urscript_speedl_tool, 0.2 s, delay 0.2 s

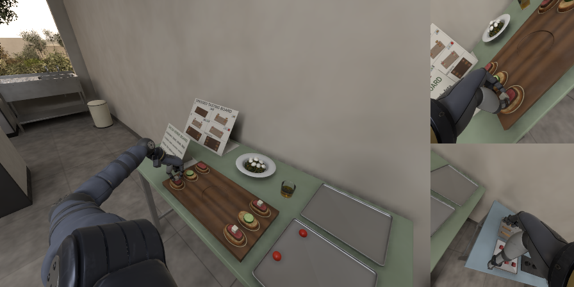R 514 307 -9, 0 100 0, 78 0 63, 96, tips 15 -12 123, 21 106 124, 4 106 125, -13 107 122, -28 104 102. L -185 554 621, 0 100 -1, -87 -1 -49, 7, tips 15 -30 124, 16 -60 126, 6 -44 67, -10 -42 60, -22 -41 55. Base. Camera 620, 0 51 86, 100 0 0

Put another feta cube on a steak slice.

speedl(in_tool([0.000, 0.000, 0.000, 0.00, 0.00, 0.00]), a=5) # right
rq_move(0) # right
set_thumb([0.000, 0.000, 0.000]) # right
set_index([0.000, 0.000, 0.000]) # right
set_middle([0.000, 0.000, 0.000]) # right
set_ring([0.000, 0.000, 0.000]) # right
set_little([0.000, 0.000, 0.000]) # right
speedl(in_tool([0.000, 0.000, 0.000, 0.00, 0.00, 0.00]), a=5) # left
rq_move(225) # left
set_thumb([-0.001, 0.014, -0.001]) # left
set_index([-0.001, -0.013, -0.001]) # left
set_middle([0.000, 0.000, 0.000]) # left
set_ring([0.000, 0.000, 0.000]) # left
set_little([0.000, 0.000, 0.000]) # left
set_base([0.000, 0.000, 0.00])
